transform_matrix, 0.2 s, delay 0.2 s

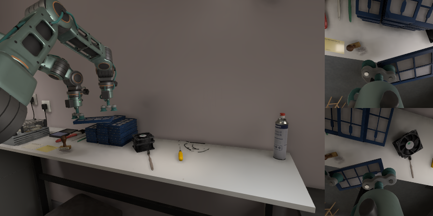R 630 -154 955, -1 0 -100, 33 -95 0, 40. L 599 -5 921, -1 -2 -100, -23 -97 2, 0. Camera -164 -636 1125, 95 26 -19, 26 -96 -4
right matrix: 0.945 0.327 -0.007 0.630 0.327 -0.945 -0.003 -0.154 -0.007 0.000 -1.000 0.955; gripper: 0.040
left matrix: 0.974 -0.226 -0.015 0.599 -0.226 -0.974 -0.019 -0.005 -0.010 0.021 -1.000 0.921; gripper: 0.000

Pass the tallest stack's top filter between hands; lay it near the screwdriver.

right matrix: 0.945 0.327 -0.007 0.627 0.327 -0.945 -0.003 -0.153 -0.007 0.001 -1.000 0.949
left matrix: 0.974 -0.227 -0.010 0.598 -0.227 -0.974 0.001 -0.005 -0.010 0.001 -1.000 0.922
